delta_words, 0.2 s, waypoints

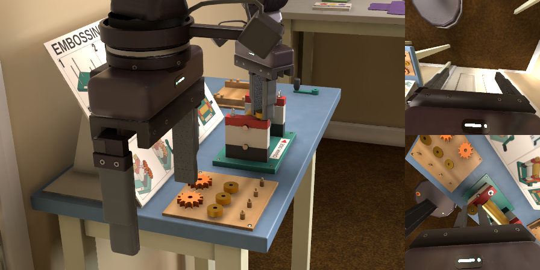R 98 372 990, 0 100 0, -52 0 85, 23. L -43 242 435, 0 100 0, -36 0 -93, 110. Base. Camera 484, -1 39 92, 100 2 0

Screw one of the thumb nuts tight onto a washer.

R right 1 near 1 cw 48 close 8 L right 0 tipaway 0 B500500500
